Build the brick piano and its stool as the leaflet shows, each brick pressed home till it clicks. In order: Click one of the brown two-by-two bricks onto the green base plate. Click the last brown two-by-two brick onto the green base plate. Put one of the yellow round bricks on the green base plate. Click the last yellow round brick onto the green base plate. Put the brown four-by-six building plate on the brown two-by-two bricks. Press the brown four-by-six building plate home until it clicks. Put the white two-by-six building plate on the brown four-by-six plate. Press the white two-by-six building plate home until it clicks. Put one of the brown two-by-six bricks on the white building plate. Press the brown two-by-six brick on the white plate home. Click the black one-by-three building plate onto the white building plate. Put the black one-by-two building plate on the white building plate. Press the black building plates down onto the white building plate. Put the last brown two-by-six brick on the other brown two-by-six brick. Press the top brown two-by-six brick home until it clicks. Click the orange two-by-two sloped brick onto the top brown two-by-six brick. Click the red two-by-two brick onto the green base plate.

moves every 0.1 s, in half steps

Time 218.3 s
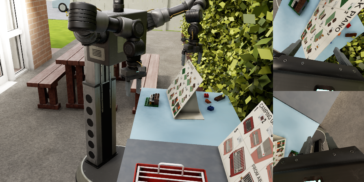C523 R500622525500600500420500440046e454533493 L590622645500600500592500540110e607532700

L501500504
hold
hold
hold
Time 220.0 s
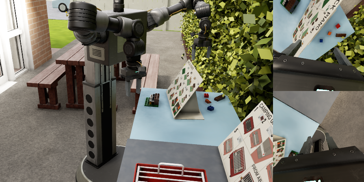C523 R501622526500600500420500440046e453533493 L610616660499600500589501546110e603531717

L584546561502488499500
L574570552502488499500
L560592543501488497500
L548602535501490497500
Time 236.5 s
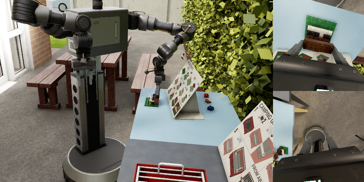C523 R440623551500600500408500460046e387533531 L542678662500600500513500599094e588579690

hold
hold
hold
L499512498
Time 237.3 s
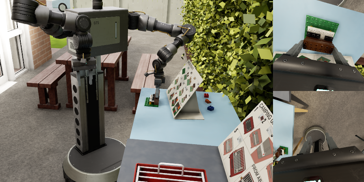C523 R440623551500600500408500460046e387533531 L542682661500600500513500599094e588582689

hold
L500500500
hold
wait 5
L500502500
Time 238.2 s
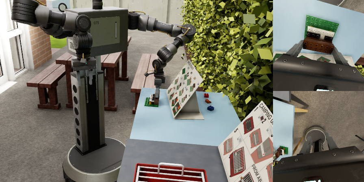C523 R440623551500600500408500460046e387533531 L542682661500600500513500599094e588582689

hold
L498504501
L498504501
L500504500
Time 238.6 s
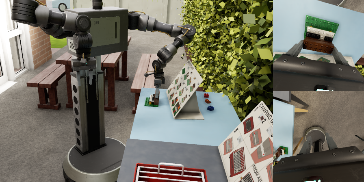C523 R440623551500600500408500460046e387533531 L542683661500600500513500599094e588583689

L500504500
L500506500
L500508500
L500510500
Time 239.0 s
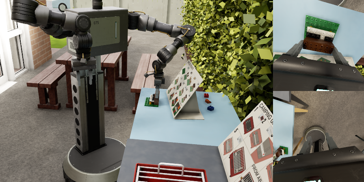C523 R440622551500600500408500460046e387533531 L542683661500600500513500599094e588583690

L500512500
L500514500
L500512500
L500510500
L500508500
L500506500
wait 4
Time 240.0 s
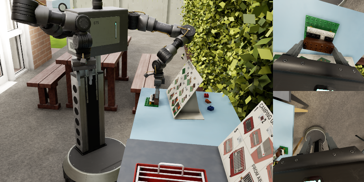C523 R440622551500600500408500460046e387533531 L542683661500600500513500599094e588584689

L500506500500500500510
hold
hold
hold
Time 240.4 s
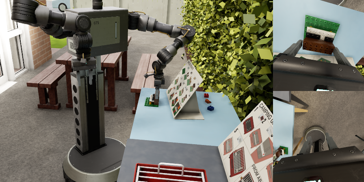C523 R440623551500600500408500460046e387533531 L542684661500600500513500599104e587584689

L500488500
L500464500
L500458500
L500474500
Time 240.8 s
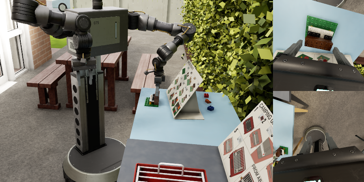C523 R440622551500600500408500460046e387533531 L542678661500600500513500599104e588580689

L500492500
hold
hold
L500500500500500500465
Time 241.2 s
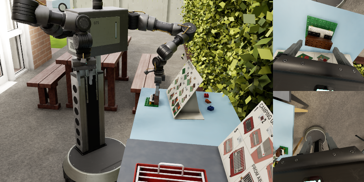C523 R440622551500600500408500460046e387533531 L542678661500600500513500599104e588580689

hold
hold
hold
hold
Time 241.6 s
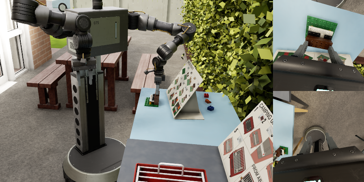C523 R440622551500600500408500460046e387533531 L542678661500600500513500599069e588580689

hold
hold
L498504501
L500510500e498504497
L500516500e499508498
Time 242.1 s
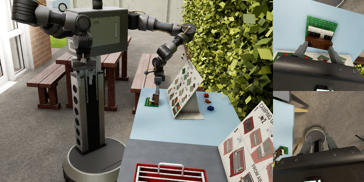C523 R440622551500600500408500460046e387533531 L542679661500600500513500599069e588580689

L500518500e499508498
L498518501
L498524501
L498530501
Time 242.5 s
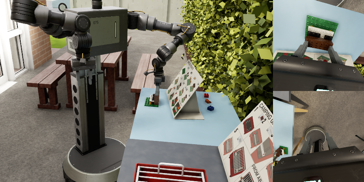C523 R440623551500600500408500460046e387533530 L542680661501600500513500599069e588580688

L500532500
L498530501
L498528501
L498520501
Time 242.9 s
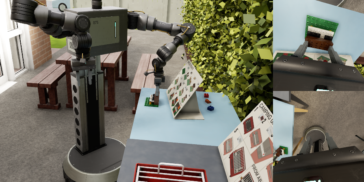C523 R440623551500600500409500460046e387533530 L542680661501600500513500599069e588581689

L498512501
L498506501
L498502501
R500498500
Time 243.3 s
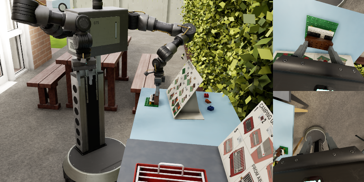C523 R440623551500600500408500460046e387533531 L542680661500600500513500599069e588581688

hold
hold
hold
L502474499
L504446499500498500500
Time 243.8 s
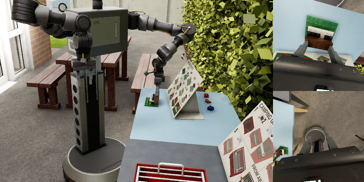C523 R440622551500600500408500460046e387533531 L542679661500600500513500599069e588580688

L508436497500492500500
L509446496500484500500
L514448493501474502500
L520442491500466500500
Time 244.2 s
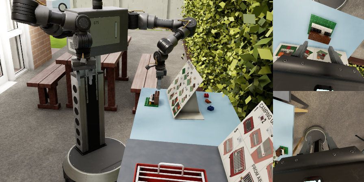C523 R440622551500600500408500460046e387533531 L544667660500600500503500600069e589570690

L525434490500460500500e502436513
L525430490500458500497
L524426488500458500500
L525426487500460500500
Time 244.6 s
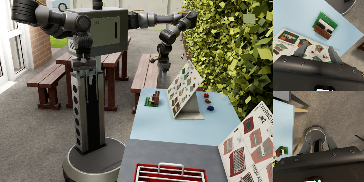C523 R440622551500600500409500460046e387533531 L548653658500600499475501597069e590558694

L528426488503460500500
L528428488501458502500
L526428489500458500500
L526428489500460500500e489442527
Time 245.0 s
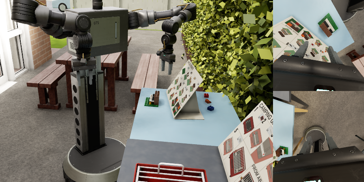C523 R440622551500600500408500460046e387533531 L554639656499600500448500586066e588547700

L526430489502460499500e485434517
L529432489502458499497e483432521
L529438489500458500500
L530442491500460500500
